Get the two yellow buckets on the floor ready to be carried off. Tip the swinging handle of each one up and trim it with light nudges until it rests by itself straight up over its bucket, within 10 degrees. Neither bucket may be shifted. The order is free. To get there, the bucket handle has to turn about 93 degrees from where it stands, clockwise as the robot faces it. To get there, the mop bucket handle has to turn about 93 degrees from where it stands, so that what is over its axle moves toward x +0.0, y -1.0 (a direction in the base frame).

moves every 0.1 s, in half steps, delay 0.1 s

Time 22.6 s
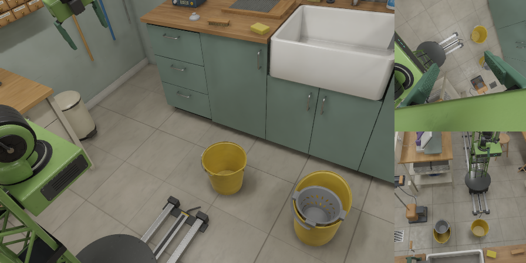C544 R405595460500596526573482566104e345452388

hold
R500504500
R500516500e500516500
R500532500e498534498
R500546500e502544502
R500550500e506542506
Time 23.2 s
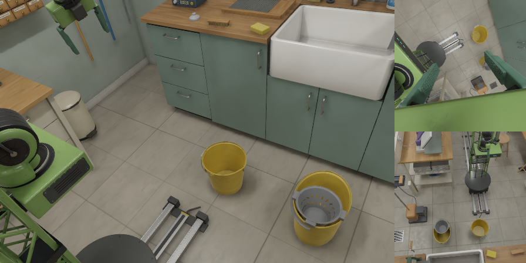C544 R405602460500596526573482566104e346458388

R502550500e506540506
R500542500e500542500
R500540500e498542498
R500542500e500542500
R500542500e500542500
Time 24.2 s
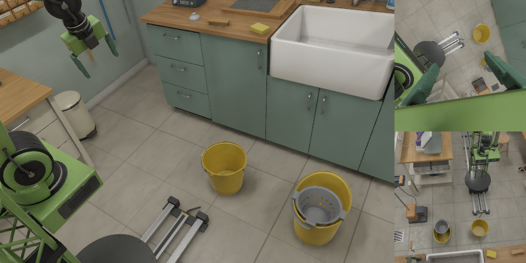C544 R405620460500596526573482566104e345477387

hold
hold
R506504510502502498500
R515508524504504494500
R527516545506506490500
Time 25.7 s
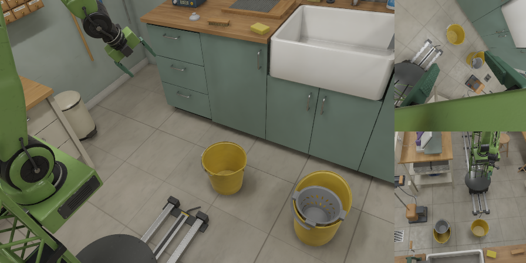C544 R429650500533589531582457536104e383488442

R529592545496518492500
R525592541496518494500
R525596539496518494500
R523598537496516494500
R521600538496516494500
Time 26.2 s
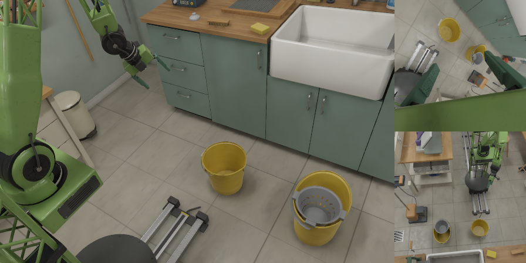C544 R436676512543588521585453525104e397507477

R523602535496516494500
R521604536496514494500
R519602536496514494500
R517602534496514496500
R515604536498514496500
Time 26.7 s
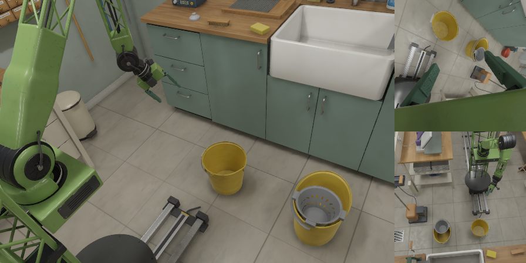C544 R441704522549586511585450514104e406534506

R517604536498514494500
R515602536498512494500
R513602536500512494500
R513602536502512494500
R513604536502512496500
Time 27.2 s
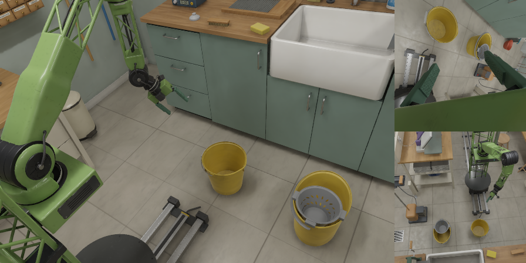C544 R445732531554584504584446504104e411563528

R515604536502512496500
R513604536504512496500
R511602538504512496500
R511602538506512494500
R511604540506510494500
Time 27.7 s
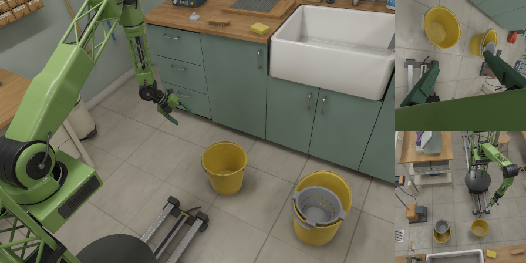C544 R448760541558582500581442493104e412593542

R511604540506510496500
R511602540508510496500
R509602540508510496500
R509602540508510496500
R509602542510510496500
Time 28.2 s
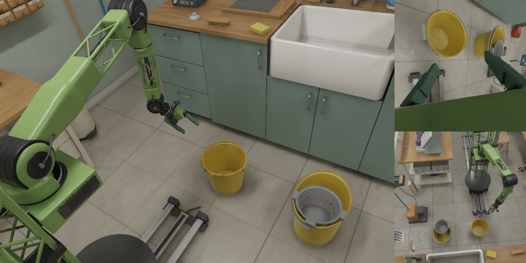C544 R451788552561579498578440481104e412622551

R509602542512510496500
R509602544512510496500
R509602544512510496500
R509604544512508496500
R509602544514508496500
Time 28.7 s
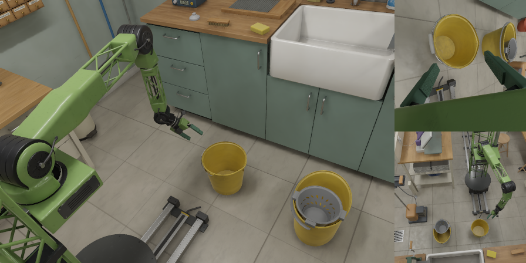C544 R453816564564577500573440467104e410652554

R509598544514508498500
R509590542514508498500
R507574536512506498500
R505554528510504498500
R504532518508502498500
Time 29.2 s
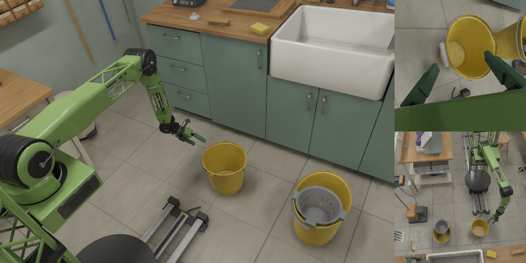C544 R455838574566575503569442456104e407676553

R502518508
R500506506502500500500
hold
hold
hold
R506510504
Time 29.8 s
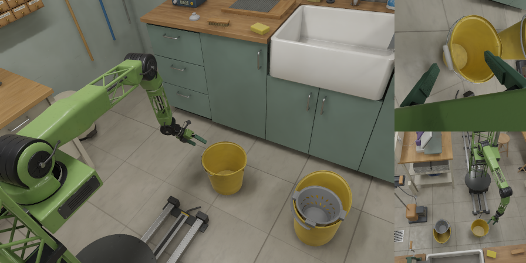C544 R455840575566575505568443454104e407679552

R514520510
R526540517
R539554525
R549568531
R553574535
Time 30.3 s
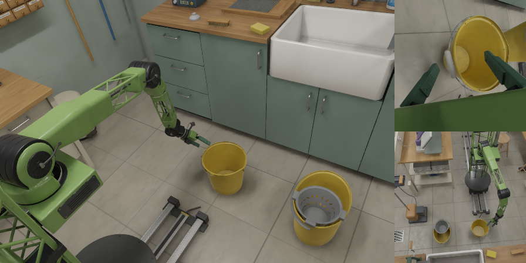C544 R464852580566575504568443454104e410693548

R551574525502498500500
R544564511
R538544495
R528524487
R520500488
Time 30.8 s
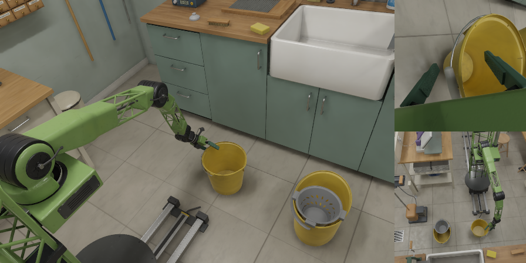C544 R474866583566575505568443454104e414711540

R514484490
R508472494
R504464498
R502460500
R500462500
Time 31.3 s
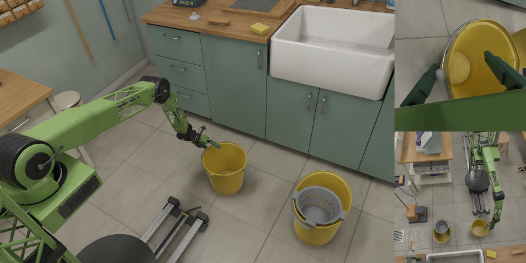C544 R476860581566575505568443455104e418705541

R500462500
R500460500
R502456500
R506452496
R514442490
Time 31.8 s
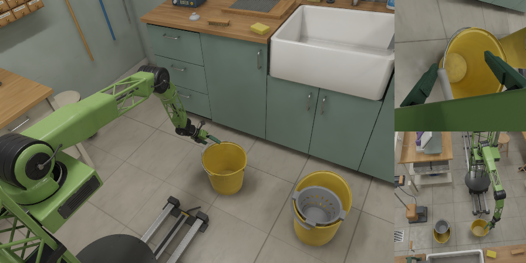C544 R477848581566575505568443455104e420690544

R522434485
R530434479502500500500
R535438475506498502500
R543444469510496504500
R549452467512494506500
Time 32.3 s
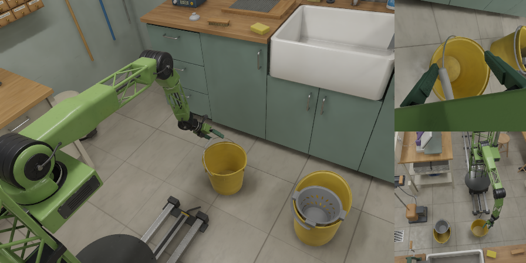C544 R485831575565575510570446453104e431671543

R553464463514494506500
R555472461514496506500
R551480463514496504500
R547488467512496504500
R539494475510496504500
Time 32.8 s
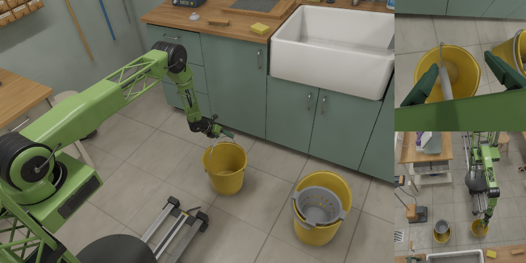C544 R498824566561576521574455450104e446662535

R532496479508498504500
R522500483
R516500488504498500500
R510500494
hold
